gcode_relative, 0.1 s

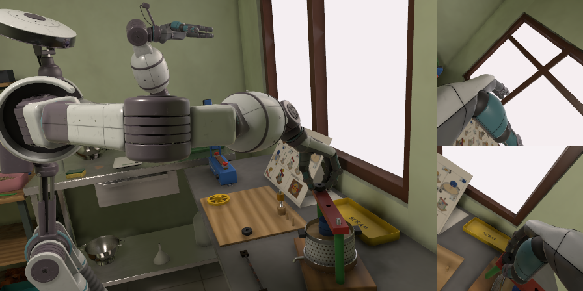R 732 -432 216, 1 1 -100, 98 -20 1, 27, tips 23 34 153, 33 82 154, 9 81 154. L 610 95 721, 71 -68 -17, -69 -72 3, 119, tips 21 14 152, 30 -130 154, 6 -130 154. Base. Camera 109 -1245 631, 35 90 -26, 92 -38 -11

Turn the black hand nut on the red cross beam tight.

T1 G91 G1 X0.0 Y0.0 Z0.0 A0.1 B-0.2 C-10.4 S12.3
